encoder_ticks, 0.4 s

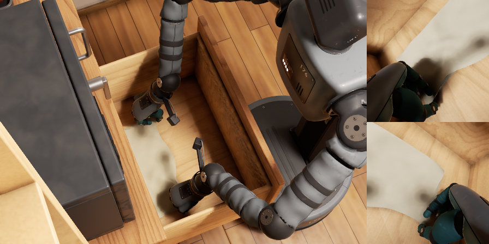R joints 58 40 -117 83 26 -39 97, 390 -198 438, -24 4 -97, 96 -13 -24, 5, tips 15 32 124, 16 60 125, 6 44 74, -10 40 66, -21 39 60. L joints 54 22 -112 79 26 -48 88, 380 56 439, -24 3 -97, -96 13 24, 5, tips 15 -32 125, 16 -60 125, 7 -44 74, -10 -40 66, -21 -39 59. Torso joints 534. Camera 580 446 2126, -15 -33 -93, -93 38 1
2703,2499,712,2987,2346,1601,3157,5,15,32,124,16,60,125,6,44,74,-10,40,66,-21,39,60,2659,2293,772,2952,2347,1497,3046,5,15,-32,125,16,-60,125,7,-44,74,-10,-40,66,-21,-39,59,534

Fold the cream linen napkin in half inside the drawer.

2703,2512,711,2985,2347,1614,3149,6,15,32,125,16,62,126,6,44,74,-10,40,66,-21,39,59,2658,2298,771,2950,2347,1501,3043,7,15,-32,124,15,-64,126,7,-43,74,-10,-40,66,-21,-39,60,534
